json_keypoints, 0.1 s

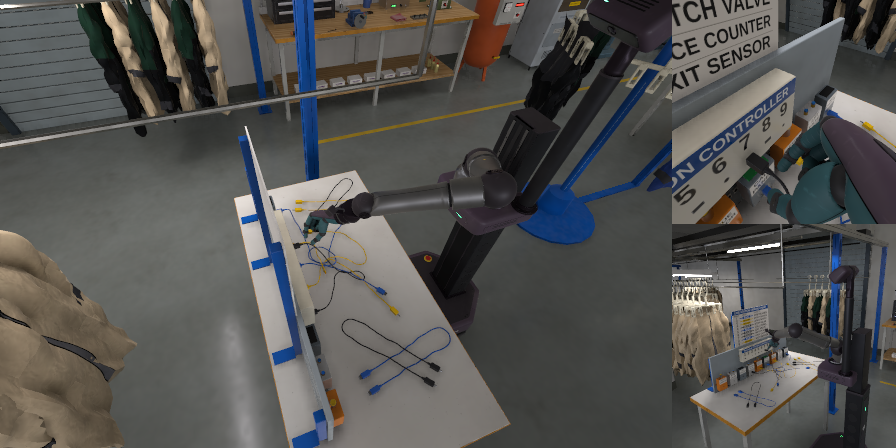R 710 32 236, 52 20 -83, 34 -94 -1, 9, tips 14 30 124, 15 66 125, 7 44 68, -10 42 59, -22 40 53. Base. Camera 863 679 1087, -23 -61 -76, -94 34 1
{"arm": {"points": [647.7, 7.2, 335.4, 705.0, 45.3, 235.9, 715.0, 17.7, 235.5], "thumb": [14.1, 30.5, 123.5], "index": [15.5, 66.0, 125.2], "middle": [6.8, 43.6, 67.6], "ring": [-10.2, 41.6, 58.9], "little": [-21.9, 39.5, 53.1]}, "base": [0.0, 0.0, 0.000]}

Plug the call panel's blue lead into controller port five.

{"arm": {"points": [631.4, 4.5, 330.8, 680.2, 53.1, 231.3, 696.1, 27.4, 231.2], "thumb": [15.1, 28.6, 124.2], "index": [15.4, 65.6, 125.2], "middle": [6.8, 42.2, 70.2], "ring": [-10.2, 40.7, 64.3], "little": [-21.4, 38.9, 55.1]}, "base": [0.0, 0.1, 0.000]}
